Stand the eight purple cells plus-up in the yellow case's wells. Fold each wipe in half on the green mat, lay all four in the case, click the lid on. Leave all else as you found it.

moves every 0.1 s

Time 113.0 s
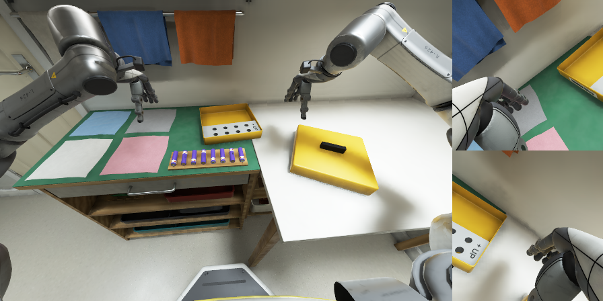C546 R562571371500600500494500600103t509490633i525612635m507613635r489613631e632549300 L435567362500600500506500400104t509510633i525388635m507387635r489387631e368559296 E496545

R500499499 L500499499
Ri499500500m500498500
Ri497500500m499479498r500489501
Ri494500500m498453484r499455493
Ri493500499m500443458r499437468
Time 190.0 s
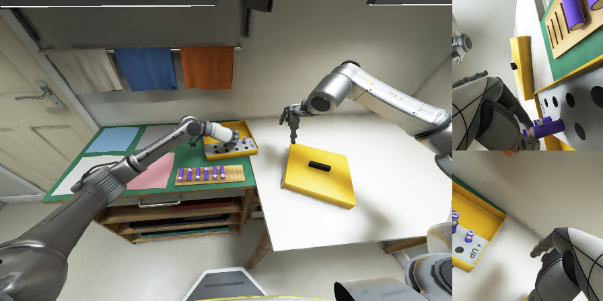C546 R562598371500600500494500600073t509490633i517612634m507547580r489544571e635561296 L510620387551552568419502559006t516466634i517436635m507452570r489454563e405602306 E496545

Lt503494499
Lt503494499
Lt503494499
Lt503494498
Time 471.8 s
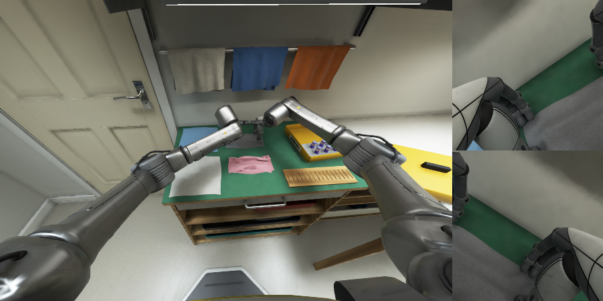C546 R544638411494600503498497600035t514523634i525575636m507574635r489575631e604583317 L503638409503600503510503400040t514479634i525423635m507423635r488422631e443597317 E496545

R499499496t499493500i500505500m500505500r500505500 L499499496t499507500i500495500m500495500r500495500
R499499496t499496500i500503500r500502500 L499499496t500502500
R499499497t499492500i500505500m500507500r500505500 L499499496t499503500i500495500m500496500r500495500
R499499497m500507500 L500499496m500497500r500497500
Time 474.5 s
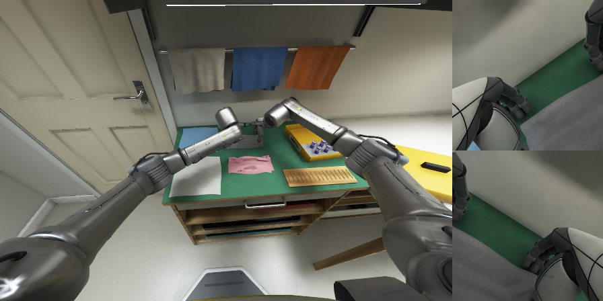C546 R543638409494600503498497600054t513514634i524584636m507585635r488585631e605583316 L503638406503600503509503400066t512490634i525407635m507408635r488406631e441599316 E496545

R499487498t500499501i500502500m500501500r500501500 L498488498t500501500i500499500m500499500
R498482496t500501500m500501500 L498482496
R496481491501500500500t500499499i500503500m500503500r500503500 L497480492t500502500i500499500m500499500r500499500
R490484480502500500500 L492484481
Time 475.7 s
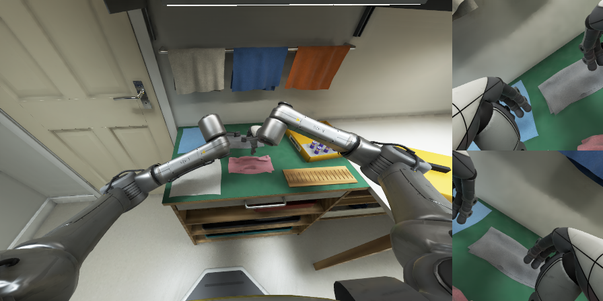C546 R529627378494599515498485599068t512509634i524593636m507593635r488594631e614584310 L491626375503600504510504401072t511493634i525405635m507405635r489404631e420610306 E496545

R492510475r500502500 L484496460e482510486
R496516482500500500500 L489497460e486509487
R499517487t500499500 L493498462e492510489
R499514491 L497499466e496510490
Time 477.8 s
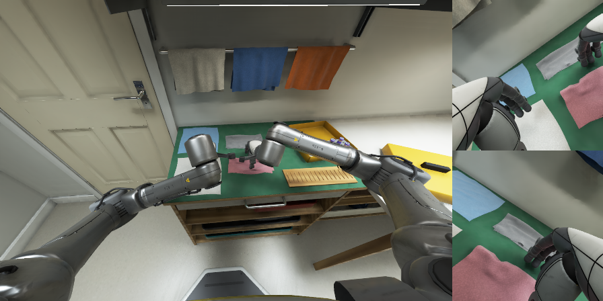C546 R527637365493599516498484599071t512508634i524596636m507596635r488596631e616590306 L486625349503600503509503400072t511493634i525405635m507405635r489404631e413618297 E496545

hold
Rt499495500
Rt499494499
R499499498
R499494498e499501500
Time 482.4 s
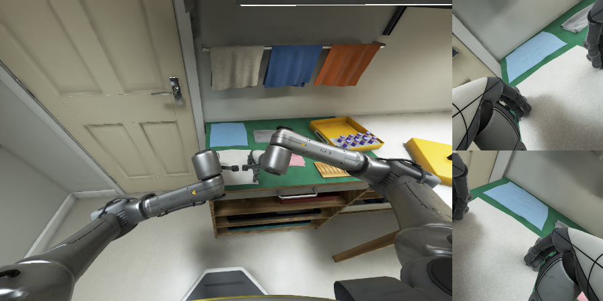C546 R529638349494600503498497600073t511506634i524596636m507596635r488596631e619590303 L489638347503600503509503400072t511493634i525405635m507405635r489404631e413623291 E496545

R500504499 L499504499
hold
hold
hold
Rt500503500i500498500m500497500r500498500 Lt500499500i500501500r500503500
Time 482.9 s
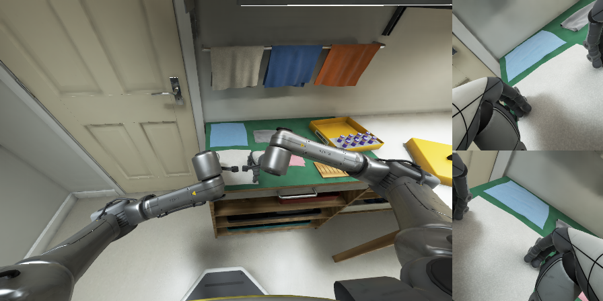C546 R529639349494600502498497600073t511506634i524596636m507596635r488596631e619590303 L489639347503600503510503400072t511493634i525405635m507405635r489404631e413624291 E496545

Rt500507500i500497500m500498500r500495500 Lt500493500i500504500m500502500r500506500
Rt501521499i500490500m500494500 Lt501484499i499509500m500505500
Rt502534495i499483499m500491499r500496500 Lt500499500i500501500m499500500r500499500
Rt503537493i499481498m500489499r500496500 Lt500491500i500505500m500504500r500501500
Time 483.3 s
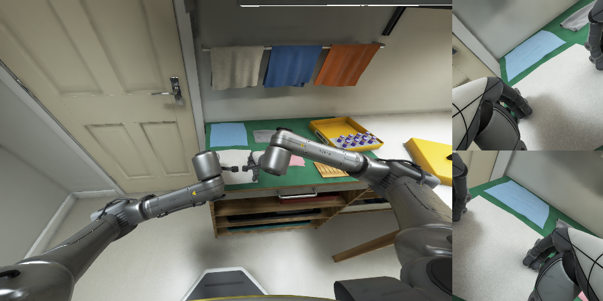C546 R529639349494600502498498600048t514522633i524585635m507589635r488591631e619590304 L489639347503600503509503400061t513486634i524411635m507408635r489409631e413624291 E496545

R499501501t498490501i501505500m500500501r500499500 Lt500503500i500499500m500502500r499500500
Rt496475504i501513501m500505501r500501500 Lr500501500
Rt496476503m500507501r500502500 Lt500503500
Rt497483500m500504500
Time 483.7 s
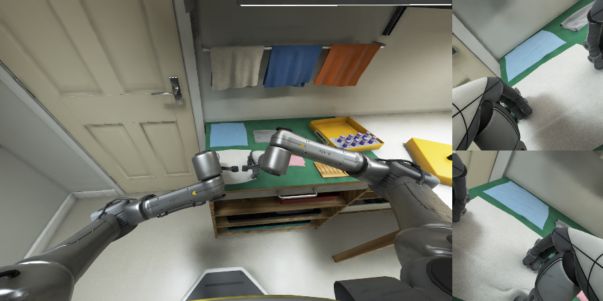C546 R529638349494600503498497600052t514521634i525590636m507590635r488590631e619590303 L489639347503600503510503400061t512488634i524410635m507409635r489409631e413624291 E496545

Rt497485500m500501500
Rt498485500m500499500
Rt498487500
Rt500498500i500497500m500497500r500498500 Lt500500501r500503500
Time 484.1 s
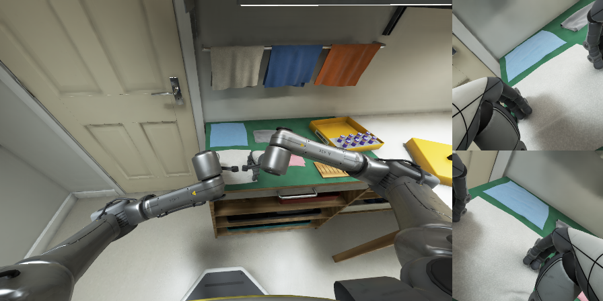C546 R529638349494600503498497600062t512512634i525590636m507591635r488591631e619590303 L489639347503600503510503400062t512488634i524410635m507409635r489409631e413624291 E496545

Rt500505500i500498500m500499500r500495500 Lt500493500i500504500m500502500r500506500
Rt501515499i500494499m500497499 Lt501485499i500508500m500504500
Rt500502500i500499500m500499500r500499500 L499501499t502476496i500513499m500507499
Rt501515498i500492499m500495499r500498500 Lt502476495i499513498m500508498r500504500
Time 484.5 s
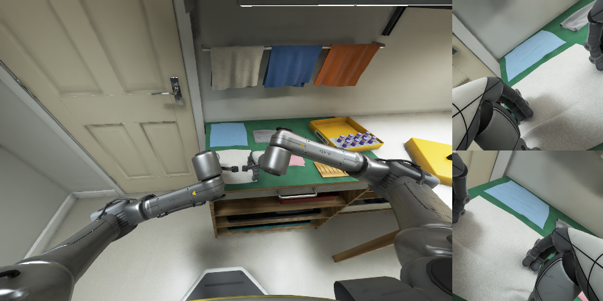C546 R529639349494600502498497600055t513516634i525586635m507588635r488586631e619590304 L488639347503600503509503400042t514475633i524419635m507414635r489415631e413624291 E496545

Rt500499500i500499500m500499500r500499500 Lt498510501i500496500m500501500r500499500
Rt500503500i500499500r500498500 Lt497518503r500499500
Rt500499501i500503501m500499501r500501500 Li501492501
Rr500501500 Lt498511501
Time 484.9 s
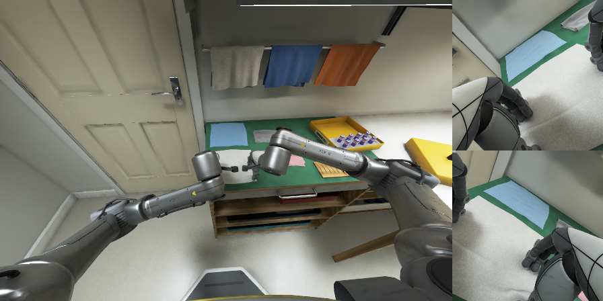C546 R529639349494600502498497600052t513517634i525584635m507586635r488585631e619590303 L488639347503600503510503401046t514478634i525415635m507415635r489415631e413624291 E496545

Ri500501500m500499500 Lt498510500
Lt498510500
Rt500499500
Rt500501500i500499500r500496500 Lt500500501i500502500m500503500r500502500
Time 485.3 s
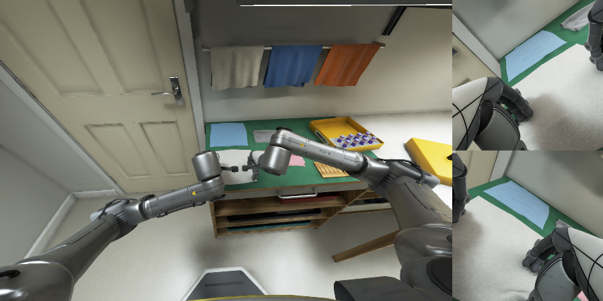C546 R529638349494600502498497600052t513517634i525585635m507585635r488586631e619590303 L488639347503600503510503400052t513484634i525415635m507415635r489415631e413624291 E496545

Rt500508499i500495500m500498500r500494500 Lt500492500i500504500m500502500r500505500
Rt500501500i500499500m500499500r500499500 Lt501481498i499509499m500504500r500505500
Rt500505500i500498500m500499500r500499500 Lt503471493i499515497m500507498r500504500
Rt501514498i500493499m500496499r500497500 Lt502476494i499513498m500508499r500505500
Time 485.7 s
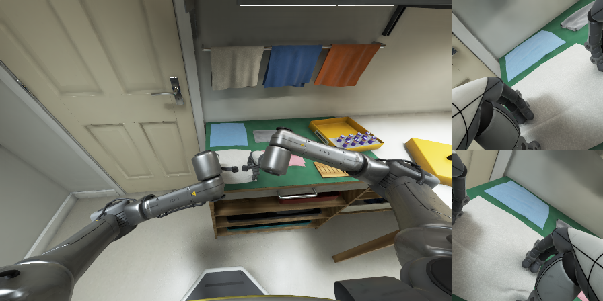C546 R529638349494600502498497600049t513518634i525583635m507584635r488583631e619590304 L488639347503600503509503400027t516466632i524425634m507420634r489420631e413624291 E496545

Rt500503500i500497500m500497500r500498500 Lt498512502i501495501m500500501r500499500
Rt500506499i500498499m500499500r500497500 Lt496521505r500498500
Rt501514498i499493499m500496500r500495500
Rt501514498
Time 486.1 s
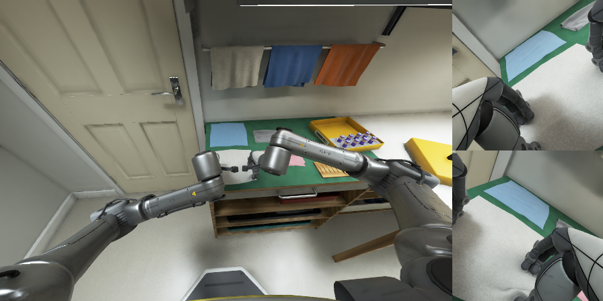C546 R529639349494600502498497600039t514523633i524576634m507581635r489578631e619590303 L488639347503600503510503401037t515474633i525421635m507421635r489420632e413624291 E496545

Rt501515497i500493499m500496499 Lt499506501
Rt499494501i501505501m500500501r500502500 Lt500502501i500502501m500502500r500503500
Rt498493502i501504501m500501501r500501500 Lt500495500i500502500r500506500
Rt499498501i500500501m500500501r500497500 Lt501488498i499506499m500503499
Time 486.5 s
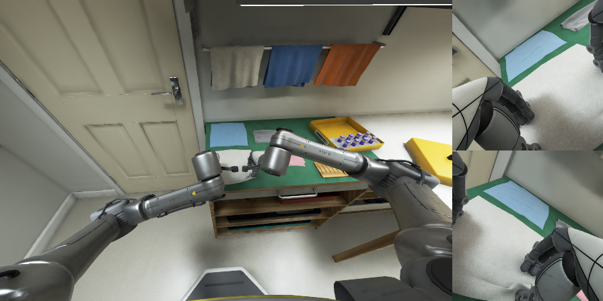C546 R529639349494600503498497600030t515530633i525575635m507578635r488577631e619591303 L488639347503600503510503400036t515474634i525422636m507422635r489423632e413624291 E496545

Rt499501500i500497500 Lt500502500i500501500m500501500r499500500
Rt500507499i499494499m500497499r500496500 Lt500502500i500502500m500503500r499500500
Rt501514497i499492498m500495499r500497500 Lt499500500m500501500r500503500
Rt500512497 Lt500491498i499505499m500502499
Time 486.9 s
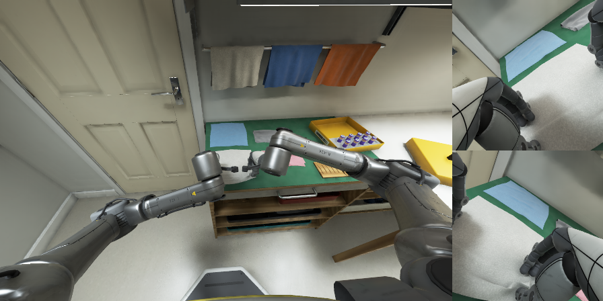C546 R529639349494600503498497600019t516537632i524568634m507576634r489572631e619591303 L488639347503600503510503400029t515470633i525425635m507424635r488425632e413624291 E496545

Rt499504499i500497500r500498500 Lt501484496i499508498m500504499r500503500
Rt499500500m500496500r500497500 Lt501482495i499510498m500505499r500502500
Rt499500501i500499500 Lt501480493i499512497m500507498r500503500
Rt499503499i500497499m500496499r500498500 Lt501484494i499510497m500507498r500503500
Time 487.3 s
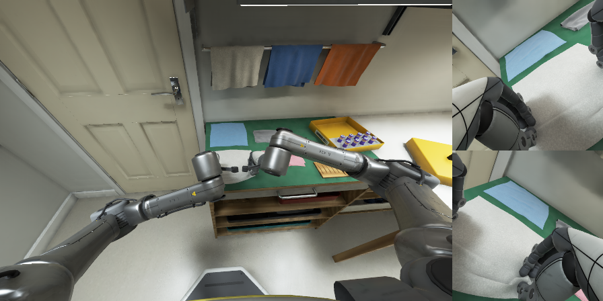C546 R529639349494600503498497600011t517542631i524565634m507574635r489568631e619591303 L488639347503600503509503400001t519450628i523437633m506430633r488429632e413624291 E496545

Rt500513496i499492498m500493499r500498500 Lt500489496i500508498m500506499r500504500
Rt501518493i499489497m500492498 Lt496518507i501493503m500496503r500502500
Rt501517492i499489496m499492498r500498500 Li501496503m500498503r500502500
Rt501517492i499487495m499493498r500497500 Lt497511504i500497501m500498501r500503500
